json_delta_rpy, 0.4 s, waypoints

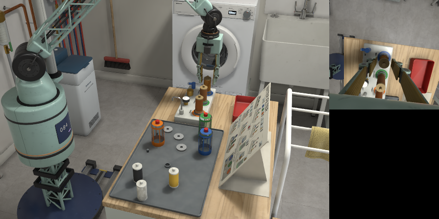R 762 426 127, 0 0 -100, 100 -1 0, 58. Base. Camera 1035 -1215 1035, -25 79 -55, 96 29 -2

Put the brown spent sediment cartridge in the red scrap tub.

{"arm": {"grip": 0.16}, "base": {"forward": 0.0, "left": 0.1, "turn_left": 0.0}}
